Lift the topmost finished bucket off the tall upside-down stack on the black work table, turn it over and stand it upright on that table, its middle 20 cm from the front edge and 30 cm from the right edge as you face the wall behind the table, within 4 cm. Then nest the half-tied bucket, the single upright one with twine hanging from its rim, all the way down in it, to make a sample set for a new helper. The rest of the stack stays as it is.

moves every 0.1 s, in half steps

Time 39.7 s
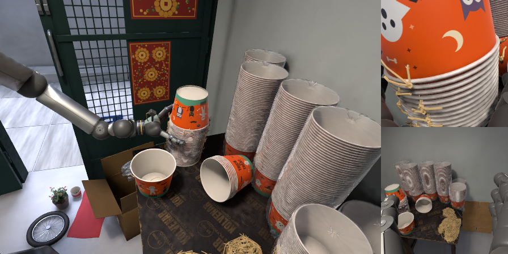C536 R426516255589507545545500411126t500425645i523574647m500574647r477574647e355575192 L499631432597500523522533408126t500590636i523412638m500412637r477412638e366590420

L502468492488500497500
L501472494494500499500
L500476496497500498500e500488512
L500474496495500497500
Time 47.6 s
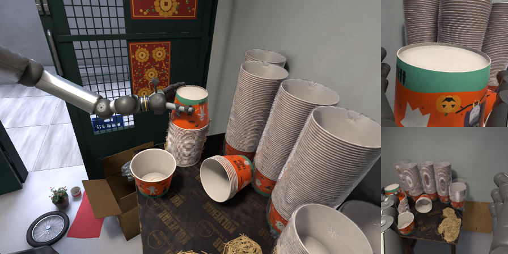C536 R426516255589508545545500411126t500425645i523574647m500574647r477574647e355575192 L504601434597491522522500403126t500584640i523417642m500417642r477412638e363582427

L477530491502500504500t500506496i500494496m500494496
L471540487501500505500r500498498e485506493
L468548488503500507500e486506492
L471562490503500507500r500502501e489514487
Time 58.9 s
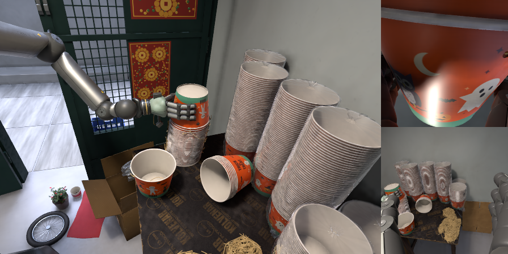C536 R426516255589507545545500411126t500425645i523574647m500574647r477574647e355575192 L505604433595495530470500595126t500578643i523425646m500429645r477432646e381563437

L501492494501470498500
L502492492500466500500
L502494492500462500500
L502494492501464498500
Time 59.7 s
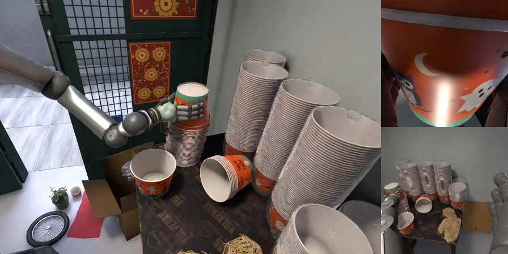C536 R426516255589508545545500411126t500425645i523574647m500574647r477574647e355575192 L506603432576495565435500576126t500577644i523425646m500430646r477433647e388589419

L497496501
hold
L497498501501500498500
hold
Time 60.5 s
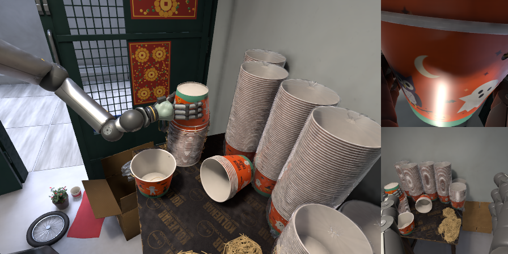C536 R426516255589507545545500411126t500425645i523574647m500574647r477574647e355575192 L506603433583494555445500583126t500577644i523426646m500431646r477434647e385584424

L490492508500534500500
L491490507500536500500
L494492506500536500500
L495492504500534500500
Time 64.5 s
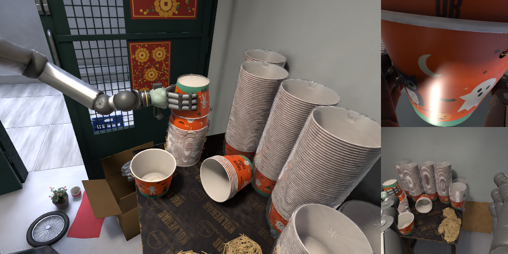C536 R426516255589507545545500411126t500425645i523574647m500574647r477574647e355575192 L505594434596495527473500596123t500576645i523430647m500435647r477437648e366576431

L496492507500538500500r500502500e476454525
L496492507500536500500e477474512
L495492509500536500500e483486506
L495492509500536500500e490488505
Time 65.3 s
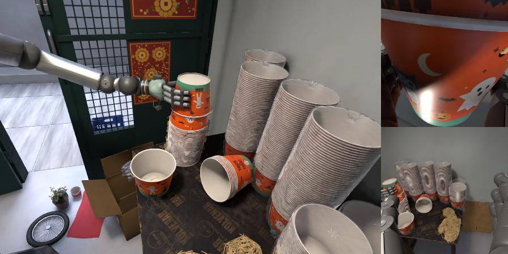C536 R426516255589508545545500411126t500425645i523574647m500574647r477574647e355575192 L505593435599496490510500600124t500575645i523430647m500434647r477437647e360570434

L498490492501470498500e486556466
L499492490500466500500
L501492491500464500500
L500492493500462500500
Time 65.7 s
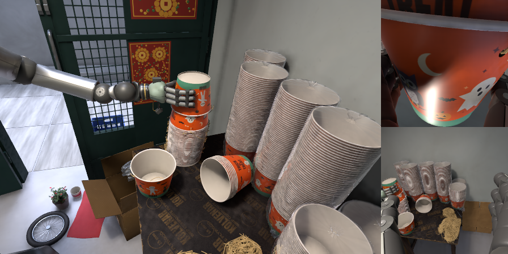C536 R426516255589508545545500411126t500425645i523574647m500574647r477574647e355575192 L505591434598495519481500598124t500575645i523430647m500434647r477437647e358581427

L500490493500462500500
L500492493499462497500
L501492491499464497500
L501492491500464500500
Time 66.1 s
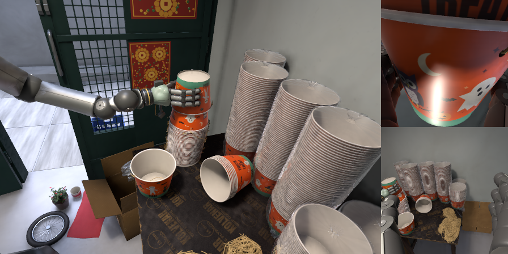C536 R426516255589508545545500411126t500425645i523574647m500574647r477574647e355575192 L505590433589494545455500589124t500575645i523430647m500434647r477437647e365593417

L501492494500470500500
L500494496500476500500
L498494496500486500500
hold
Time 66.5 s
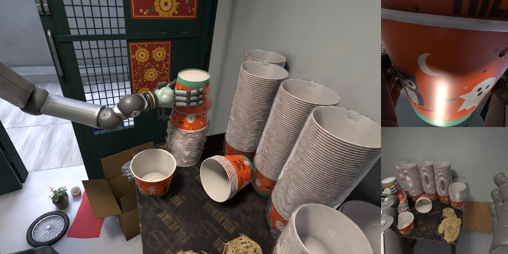C536 R426516255589508545545500411126t500425645i523574647m500574647r477574647e355575192 L506589433582495558442500582124t500575645i523430647m500434647r477437647e373600409

hold
hold
hold
hold
L496496502500510500500
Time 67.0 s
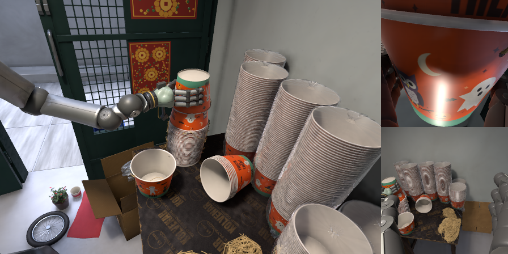C536 R426516255589508545545500411126t500425645i523574647m500574647r477574647e355575192 L505589433582495558442500582124t500575645i523430647m500434647r477437647e373600409

L495496504501520498500
L494494506499528497500
L493492508500534500500
L493492508500536500500
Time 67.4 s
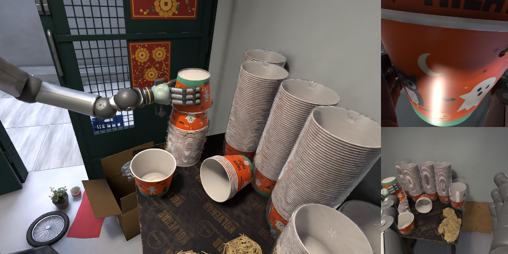C536 R426516255589507545545500411126t500425645i523574647m500574647r477574647e355575192 L505588434591494540459500591124t500575645i523430647m500434647r477437647e364592419

L494492506500536500500i500503501
L496490507500538500500
L496490507500538500500
L496490507502538501500
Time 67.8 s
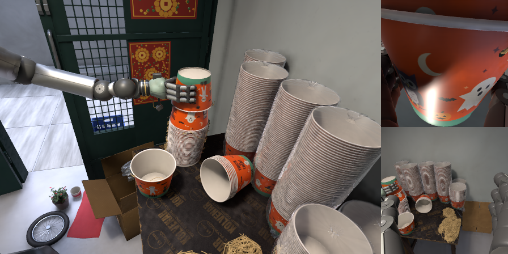C536 R426516255589507545545500411126t500425645i523574647m500574647r477574647e355575192 L505587435598494517483500599124t500575645i523430647m500434647r477437647e358580428

L496492507502536501500e499462525
L497490505500530500500e503484511
L497490505500522500500e505490508
L497488501500504500500
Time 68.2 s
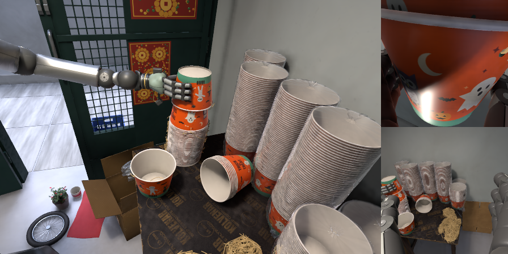C536 R426516255589507545545500411126t500425645i523574647m500574647r477574647e355575192 L505586436600495492508500600124t500575645i523430647m500434647r477437647e358574431

L498486496500486500500
L497480493501472498500
L498478492501464498500
L498478492500464500500
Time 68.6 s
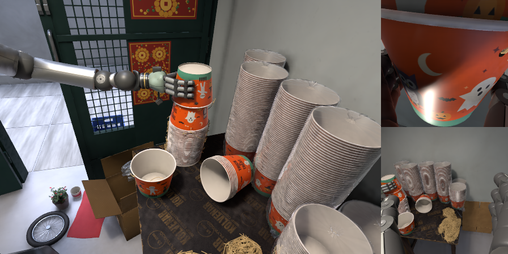C536 R426516255589507545545500411126t500425645i523574647m500574647r477574647e355575192 L505582435599495509491500600124t500575645i523430647m500434647r477437647e357579428

L500476493498470499500
L498480496498478499500
L497484498500486500500
L497490498
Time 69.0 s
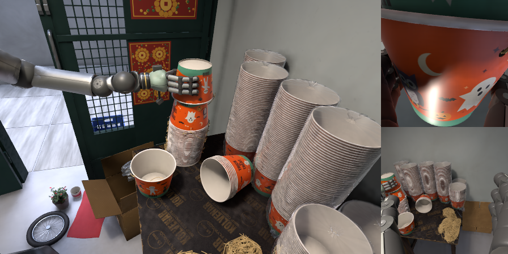C536 R426516255589508545545500411126t500425645i523574647m500574647r477574647e355575192 L505579435596495526474500597124t500575645i523430647m500434647r477437647e359584425

hold
hold
L497472501
L498446499
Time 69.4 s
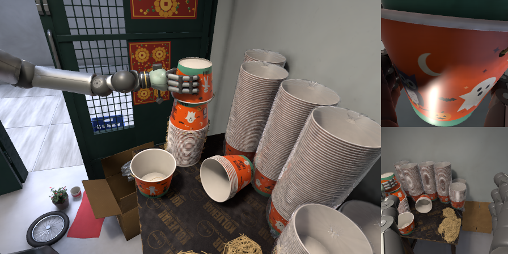C536 R426516255589508545545500411126t500425645i523574647m500574647r477574647e355575192 L505576435596495526474500596124t500575645i523430647m500434647r477437647e359584425

L498418496496500500500
L495400497488500497500e508472521
L493402491467502492500e512482514
L492414486444504488500e517498503
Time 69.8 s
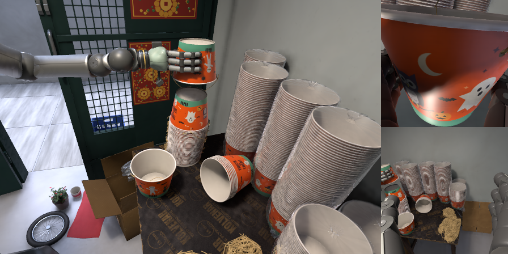C536 R426516255589507545545500411126t500425645i523574647m500574647r477574647e355575192 L505557434596496526474513596124t500575645i523430647m500434647r477437647e361579429

L492428481434502486500
L493446477432502485500
L495466466432502485500
L496486453430502484500
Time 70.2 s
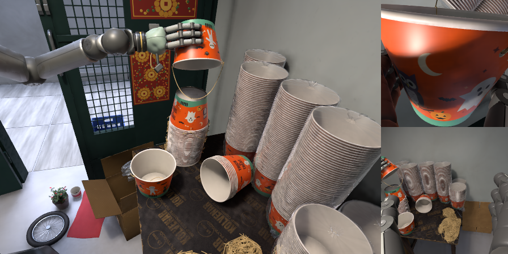C536 R426516255589508545545500411126t500425645i523574647m500574647r477574647e355575192 L504545429596499526480561577124t500575645i523430647m500434647r477437647e366583427

L498508438430500484500e526540469
L499524425430498484500
L500532418432498485500
L501538417433498483500
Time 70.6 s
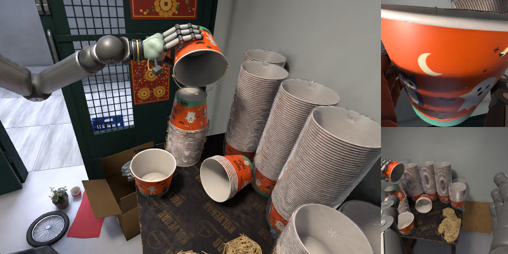C536 R426516255589508545545500411126t500425645i523574647m500574647r477574647e355575192 L504550413596502527488593534124t500575645i523430647m500434647r477437647e372594417

L499540416431498482500
L498538417433498483500e524562409
L499538416433498483500e527558397
L501542417431496482500e524556382
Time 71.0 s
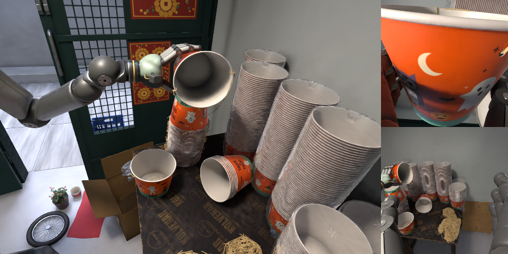C536 R426516255589508545545500411126t500425645i523574647m500574647r477574647e355575192 L504560395596504527500598482124t500575645i523430647m500434647r477437647e377608396

L502548419433494483500e515546374
L503556420433494483500
L503566425434494481500
L506578429433494483500
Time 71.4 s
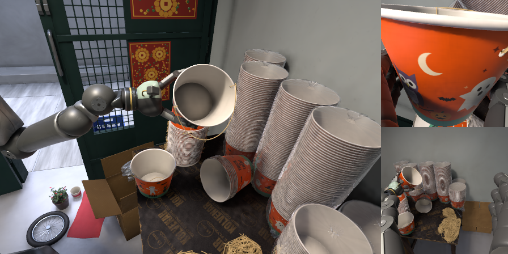C536 R426516255589507545545500411126t500425645i523574647m500574647r477574647e355575192 L505570379596506528512580441124t500575645i523430647m500434647r477437647e376616369

L509588435438494483500
L512596442440494483500
L512602449445494483500
L512604453448494485500
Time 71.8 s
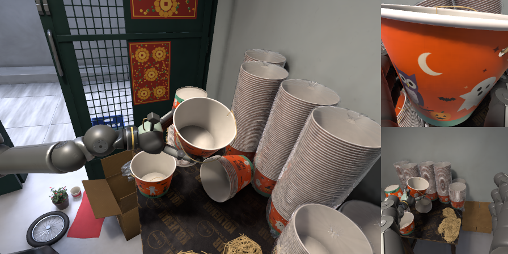C536 R426516255589507545545500411126t500425645i523574647m500574647r477574647e355575192 L508594363595508530525536410124t500575645i523430647m500434647r477437647e370617353

L510608460453494486500
L510608464459494487500e494498468
L510612476468496490500
L510612487481498493500
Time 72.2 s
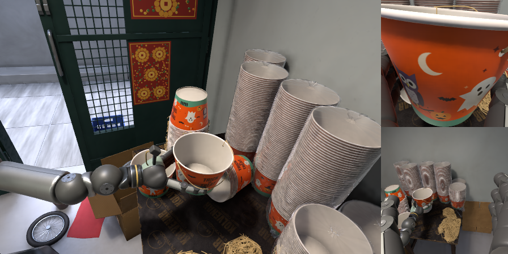C536 R426516255589507545545500411126t500425645i523574647m500574647r477574647e355575192 L511619355595509531531505405124t500575645i523430647m500434647r477437647e368617345

L508616495490500497500
L506612501
L507610504500500500500
L507598504501500498500
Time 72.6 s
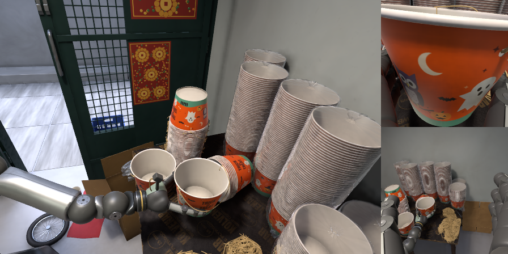C536 R426516255589507545545500411126t500425645i523574647m500574647r477574647e355575192 L513644355595508531531500405124t500575645i523430647m500434647r477437647e372617344

L502574504
L501548503
L499522502
hold
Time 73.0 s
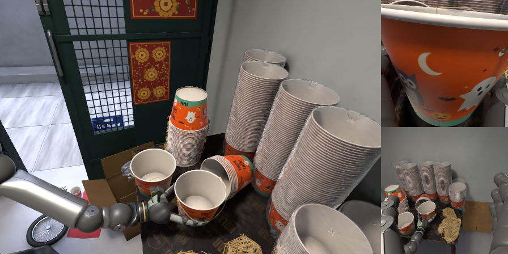C536 R426516255589507545545500411126t500425645i523574647m500574647r477574647e355575192 L514656355595507531531500405124t500575645i523430647m500434647r477437647e377616344

L497500501
hold
hold
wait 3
L499500502
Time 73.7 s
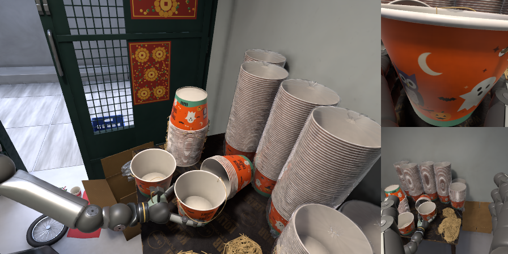C536 R426516255589507545545500411126t500425645i523574647m500574647r477574647e355575192 L513656355595508531531500405124t500575645i523430647m500434647r477437647e377616344

L500504500
L502508501501500498500
L502508501
L502508501503500499500
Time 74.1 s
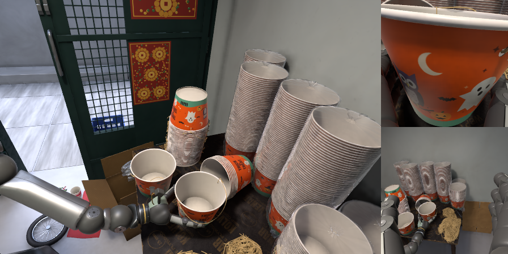C536 R426516255589507545545500411126t500425645i523574647m500574647r477574647e355575192 L514658355595507531531500405124t500575645i523430647m500434647r477437647e378616343

L502508501
L499510502501500498500
L499510502501500498500
L500510500503500499500
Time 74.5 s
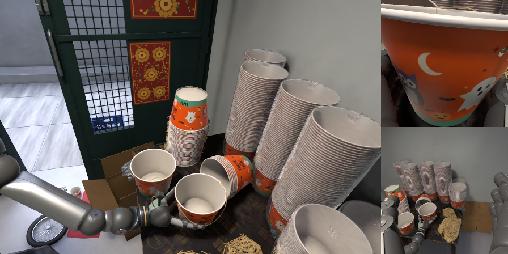C536 R426516255589507545545500411126t500425645i523574647m500574647r477574647e355575192 L514660355595506531531502405124t500575645i523430647m500434647r477437647e380616343

L502508501
L501508503
L499508502
L497510501
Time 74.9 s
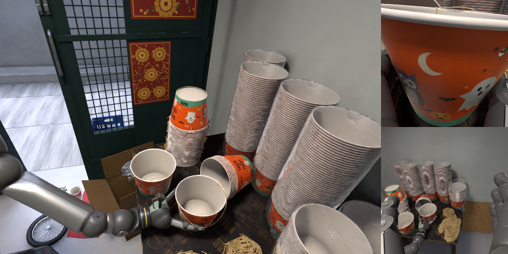C536 R426516255589507545545500411126t500425645i523574647m500574647r477574647e355575192 L515663355595505531531502405124t500575645i523430647m500434647r477437647e382616343

L500508500
L500508500
L497508501
L497508501
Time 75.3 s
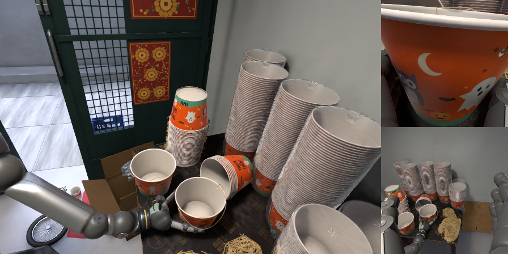C536 R426516255589507545545500411126t500425645i523574647m500574647r477574647e355575192 L515665355595505531531502405124t500575645i523430647m500434647r477437647e384615343

L497508501
L500508500
L499498502t500494502i500502501r500501500
hold
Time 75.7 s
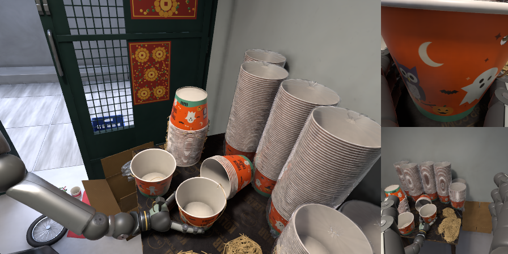C536 R426516255589507545545500411126t500425645i523574647m500574647r477574647e355575192 L515666355595505531531502405122t500574646i523430647m500435647r477438647e384615343

hold
Lt500496501
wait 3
L500498500t500499501i500501500m500502500
Lt500500501i500499500m500499500r500499500
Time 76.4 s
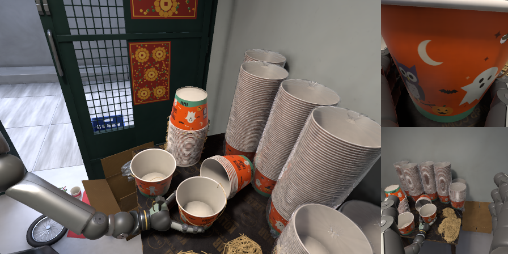C536 R426516255589507545545500411126t500425645i523574647m500574647r477574647e355575192 L515666355595505531531502405122t500574645i523430647m500435647r477438647e384615343

Lt500501500
Li500499500m500499500r500498500
Lt500501499i500499500m500499500
Lt500502498i500498499m500498500r500497500
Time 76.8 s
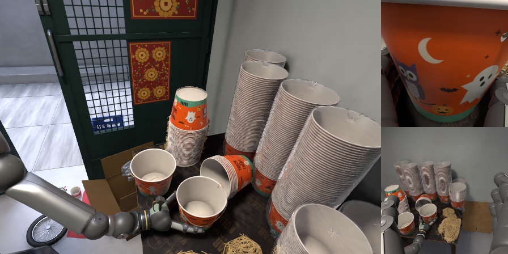C536 R426516255589507545545500411126t500425645i523574647m500574647r477574647e355575192 L515666355595505531531502405125t500576645i523428647m500433647r477436647e384615343

Lt500506496i500494497m500492500r500493500
Lt500511493i500490495m500487496r500486497
Lt500512493i500488493m500486494r500483494
Lt500510494i500490494m500489494r500486493
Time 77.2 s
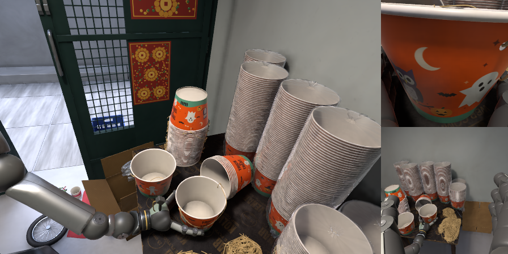C536 R426516255589507545545500411126t500425645i523574647m500574647r477574647e355575192 L515666355595505531531502405126t500584640i523419643m500421644r477423645e384615343

Lt500505496i500494496m500493495
Lt500502499r500495497
Lt500500501
Lt500500501
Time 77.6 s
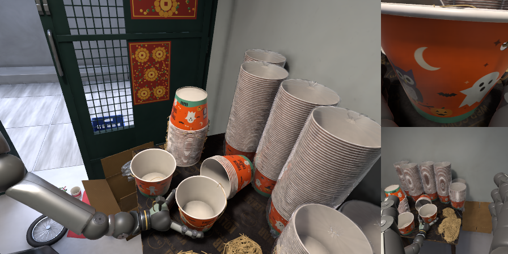C536 R426516255589507545545500411126t500425645i523574647m500574647r477574647e355575192 L515666355595505531531502405126t500589637i523414639m500414639r477414640e384615343

hold
Lt500499500
hold
hold
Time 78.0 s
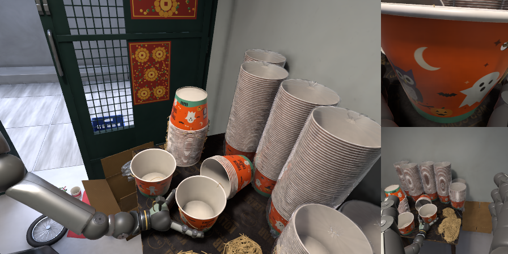C536 R426516255589507545545500411126t500425645i523574647m500574647r477574647e355575192 L515666355595505531531502405126t500588638i523414639m500414639r477414640e384615343

hold
hold
hold
Le509500512
L497498501
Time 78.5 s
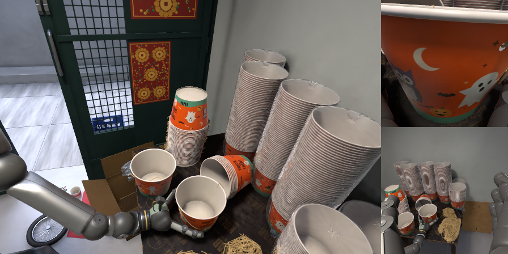C536 R426516255589507545545500411126t500425645i523574647m500574647r477574647e355575192 L515666355595505531531502405126t500588637i523414639m500414639r477414640e385615344

L487496495e494502510
L474490485
L466486479499500502500
L463484476e462504501
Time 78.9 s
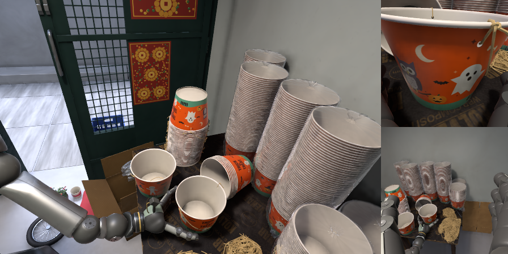C536 R426516255589507545545500411126t500425645i523574647m500574647r477574647e355575192 L509664352595507531531502405126t500588637i523414639m500414639r477414640e380616345

L463482476498500503500
L465478477497500505500t500499501i500501501r500503502
L468466479497502510500t500496503i500505503m500504503r500507504
L472452481495502516500t500492505i500508505m500507505r500510506
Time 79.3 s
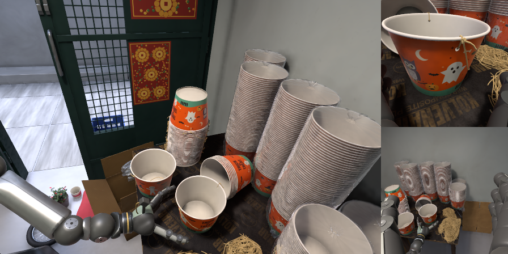C536 R426516255589507545545500411126t500425645i523574647m500574647r477574647e355575192 L502658346594513530530502405126t500586639i523416640m500415640r477418642e369617345

L476442486494502517500t500489506i500511506m500510506r500511505
L482438487493502519500t500488506i500511506m500511506r500512504
L483436490494502522500t500489504i500511504m500512504r500512502e481500512
L482438491494502522500t500492502i500510502m500511502r500510501e491502518
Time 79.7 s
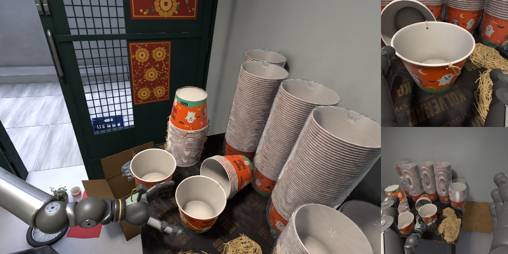C536 R426516255589507545545500411126t500425645i523574647m500574647r477574647e355575192 L498645343591530528528503404126t500574645i523429647m500428647r477432647e361617347

L477440496496502523500t500494500i500510500m500510500r500509500e493500503
L472444500496500526500t500497500i500510500m500509500r500509500e499500497
L468450506498500527500t500496500i500510500m500510500r500510500e511502504
L466458514500500528500t500493500i500511500m500510500r500511500e515500498
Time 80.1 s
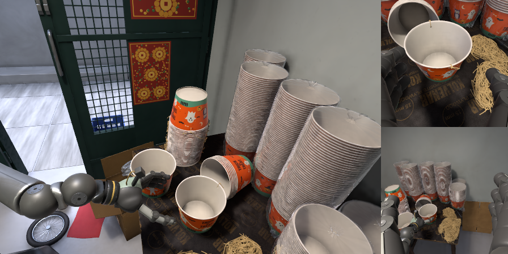C536 R426516255589507545545500411126t500425645i523574647m500574647r477574647e355575192 L491634344584547526527506404110t500569645i523441647m500441647r477444647e360617348

L462464521500500528500t500490500i500511500m500511500r500511500e516498481
L458472526501500526500t500489500i500511500m500511500r500511500e522500483
L458480531502500527500t500490500i500511500m500512500r500512500e527500482
L459484534501502529500t500491500i500511500m500512500r500512500e538498479
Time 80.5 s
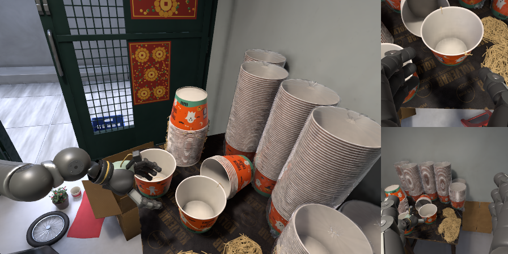C536 R426516255589507545545500411126t500425645i523574647m500574647r477574647e355575192 L482628349573563526524512404086t500557645i523454647m500454647r477457647e364617346

L462496540501502526500t500490500i500511500m500512500r500512500e537498485
L464510548500502523500t500490500i500512500m500512500r500511500
L472524551499500521500t500489500i500512500m500512500r500512500e513498489
L478532552500500516500t500489500i500512500m500512500r500511500e499498495
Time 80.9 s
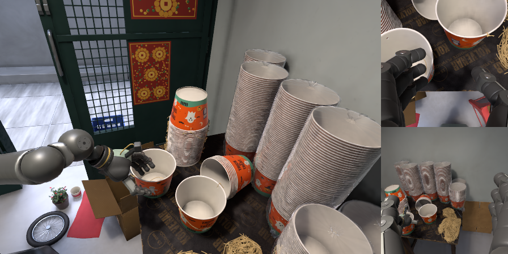C536 R426516255589507545545500411126t500425645i523574647m500574647r477574647e355575192 L475631359562574525520515403061t500547646i523468647m500468647r477471647e368616344

L482532545500500512500t500489500i500506500m500506500r500505500e486500496
L486528536500500507500t500490500i500506500m500505500r500504500e486502501
L492516521t500490500i500504500m500504500
Lt500489500
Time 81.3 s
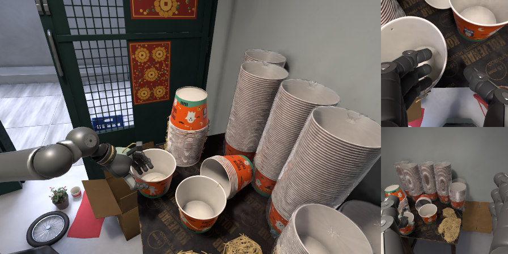C536 R426516255589507545545500411126t500425645i523574647m500574647r477574647e355575192 L473637365559577525519516403043t500536646i523475647m500475647r477476647e365617344

L498500503500500500500i500501500m500501500
Lt500496498i500503499m500503499r500502499
L499500502t500498499i500502500m500501500r500502500
L507512504t500496500i500502500m500502500
